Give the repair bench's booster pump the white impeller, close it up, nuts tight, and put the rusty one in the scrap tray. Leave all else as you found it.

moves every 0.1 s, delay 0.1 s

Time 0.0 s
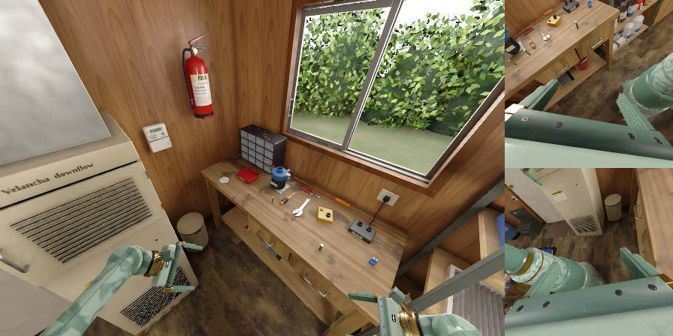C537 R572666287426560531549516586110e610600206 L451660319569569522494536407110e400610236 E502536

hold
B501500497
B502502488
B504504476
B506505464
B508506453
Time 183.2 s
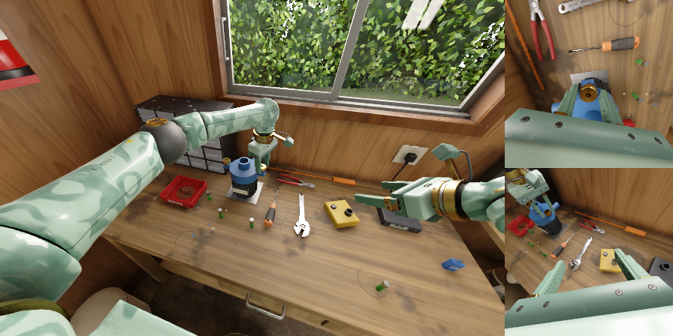C542 R575584322466565568590500544090e634560225 L509607372500600500452500412039e454547324 E517541

L500500499500527500500
L500499499500549499500
L500500499500560499500
L500500499500562500500
L500500499500563500500
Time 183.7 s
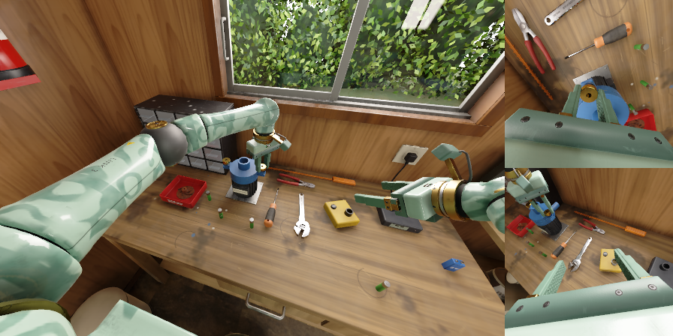C542 R575584322466565568590500544090e633560225 L509607372500600500408500461029e454550324 E517541

L500500499500562499500
L500500499500563500500e500504499
L500500499500563500500
L500500499500563499500
L500500499500562500500
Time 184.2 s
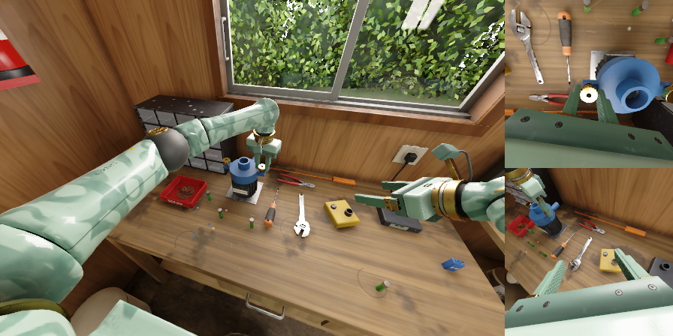C542 R575584322466565568590500544090e634560225 L509607372500600500425500566029e455553324 E517541

L500500499500563500500
L500500499500563500500
L500500499500562500500
L500500499500563500500
L500500499500562500500
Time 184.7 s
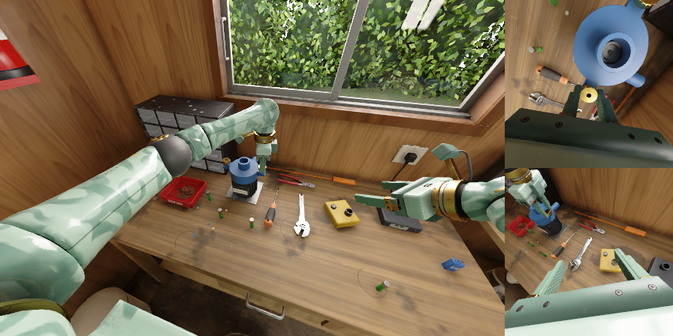C542 R575584322466565568590500544090e634560225 L509607372500600500527500596029e456557323 E517541

L500500499499562500500
L500500499499562500500
L500500499500563500500
L500500500500563499500e500501499
L500500500500563499500
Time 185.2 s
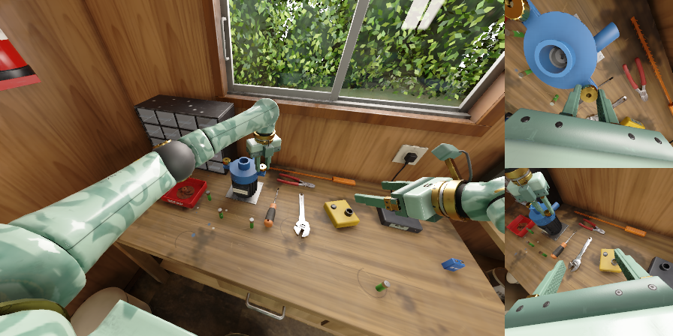C542 R575584322466565568590500544090e634560225 L509607372500600500598500518029e457559322 E517541

L500500500500563500500
L500500500500562500500
L500500500500562499500
L500500500500558499510
L500500500500535499500
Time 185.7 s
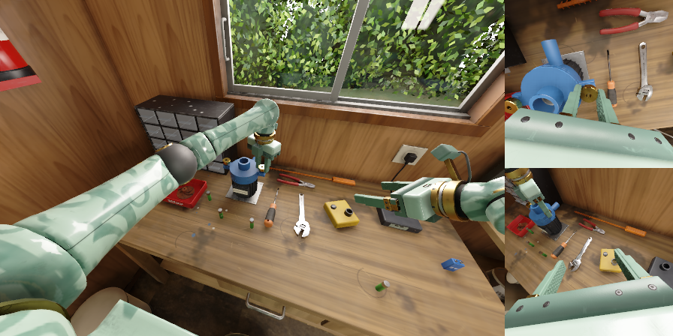C542 R575584322466565568590500544090e634560226 L509608372499600500559501420029e458561322 E517541

L500499500500505500500
L500499500500473500500
L500499499500450500500
L499500499500440500500
L499499499500437500500
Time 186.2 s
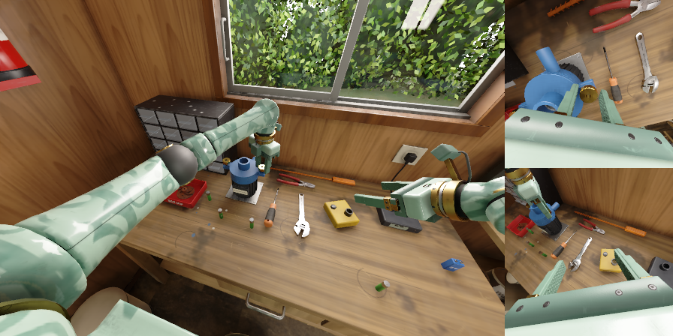C542 R575584322466565568590500544090e633560226 L509608372500600500579500439039e457561322 E517541

L499499500500438500500
L500499500500437500500
L500500499500437500500e498493503
L500500499500437500500
L500499499500437500500
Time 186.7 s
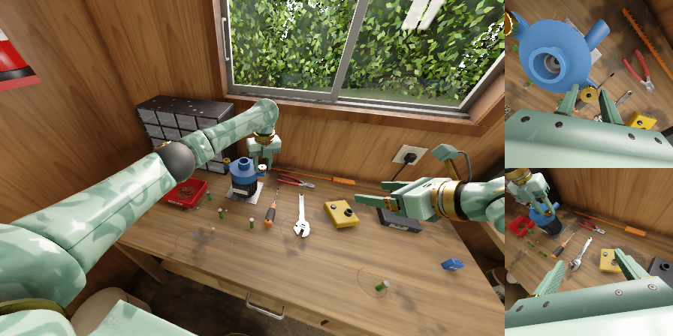C542 R575584322466565568590500544090e633560225 L509608372500600500589500545039e456558323 E517541

L500499500499438500500
L499499500499438500500
L500500499500438501500
L500500499500438501500
L500499500500438500500
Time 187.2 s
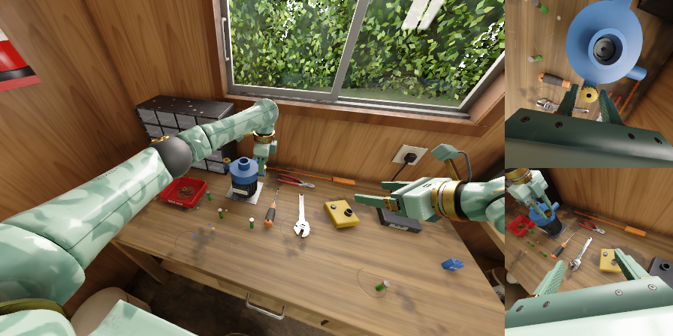C542 R575584322466565568590500544090e634560225 L509608372500600500498500600039e456556323 E517541

L499499500500438500500
L499499499500437500500
L499500499500438500500e498491503
L500499500500438500500
L500499500500438500500
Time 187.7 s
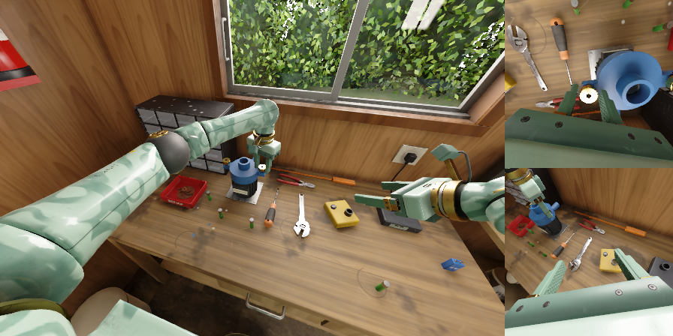C542 R575584322466565568590500544090e634560225 L509608372500600500409500542039e455552324 E517541

L500499499500438500500
L500499499500437500500
L499499500500437500500
L500499500500437500500
L499500500500442500500
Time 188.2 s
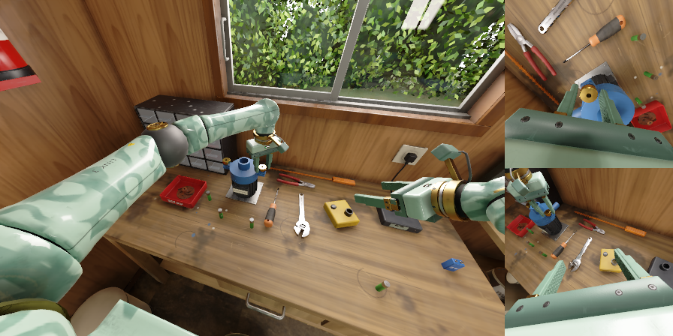C542 R575584322466565568590500544090e633560225 L509607372500600500423500436039e454549324 E517541

L500500499500463500500
L499499499500486500500
hold
hold
L500500500500504500481
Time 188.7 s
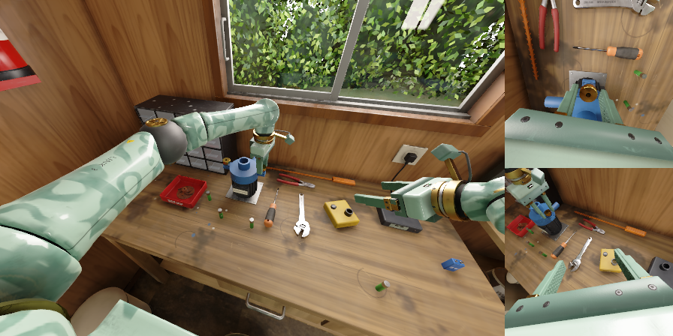C542 R575584322466565568590500544090e634560225 L509607372500600500458500409039e454548324 E517541

L500500500500510500500
L500500499500530500500
L500500499500550500500
L500500499500560499500
L500500499500563499500
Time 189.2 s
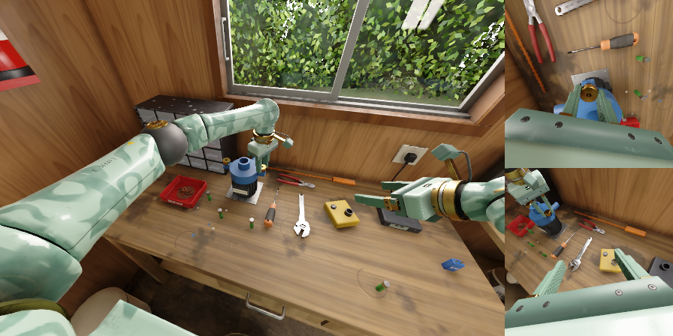C542 R575584322466565568590500544090e633560225 L509608372500600500419500442029e454550324 E517541

L500500499500562500500e500504499
L500500499500562500500
L500500499500562500500
L500500499500563500500
L499500499500563499500
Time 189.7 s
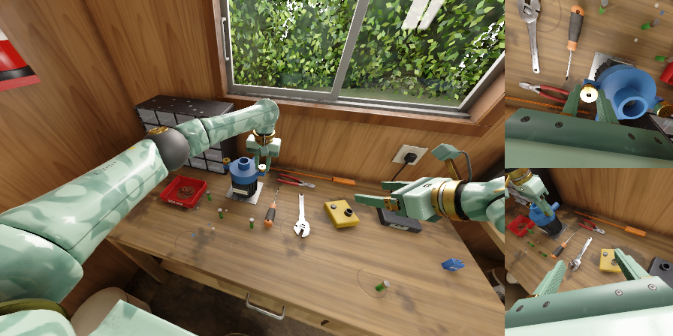C542 R575584322466565568590500544090e633560225 L509608372500600500412500547029e455553324 E517541

L499500499500563499500
L499500499500563500500
L499500499500562500500
L499500499500562500500
L499500499500563500500
